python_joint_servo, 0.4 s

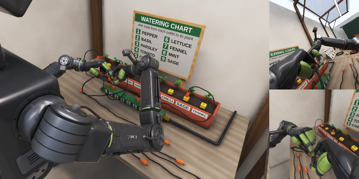R joints 51 16 -33 90 81 -86 16, 457 22 205, -50 43 -75, 66 75 -1, 3, tips 18 33 107, 19 56 107, 6 45 63, -10 43 56, -22 41 51. L joints 20 27 -17 117 84 -48 -25, 453 28 223, 22 -75 -62, -42 50 -75, 0, tips 15 -36 124, 19 -58 126, 6 -44 65, -9 -41 58, -21 -40 53. Torso joints 414. Base. Camera -97 -470 664, 70 45 -56, 58 -81 8
right.servo_j([0.889, 0.276, -0.572, 1.576, 1.421, -1.500, 0.277])
right.gripper.move(0.003)
right.move_thumb(0.018, 0.033, 0.107)
right.move_index(0.019, 0.056, 0.107)
right.move_middle(0.006, 0.045, 0.063)
right.move_ring(-0.010, 0.043, 0.056)
right.move_little(-0.022, 0.041, 0.051)
left.servo_j([0.357, 0.466, -0.304, 2.041, 1.462, -0.829, -0.429])
left.gripper.move(0.000)
left.move_thumb(0.015, -0.036, 0.124)
left.move_index(0.019, -0.058, 0.126)
left.move_middle(0.006, -0.044, 0.065)
left.move_ring(-0.009, -0.041, 0.058)
left.move_little(-0.021, -0.040, 0.053)
torso.move(0.414)
base.move(0.000, 0.000, 0.000)

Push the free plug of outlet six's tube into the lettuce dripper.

right.servo_j([0.889, 0.275, -0.572, 1.574, 1.422, -1.501, 0.276])
right.gripper.move(0.008)
right.move_thumb(0.018, 0.028, 0.108)
right.move_index(0.019, 0.060, 0.108)
right.move_little(-0.021, 0.041, 0.051)
left.servo_j([0.357, 0.466, -0.305, 2.042, 1.462, -0.830, -0.430])
left.move_thumb(0.019, -0.055, 0.117)
left.move_index(0.020, -0.038, 0.117)
left.move_middle(0.006, -0.045, 0.063)
left.move_ring(-0.010, -0.043, 0.056)
left.move_little(-0.021, -0.041, 0.051)
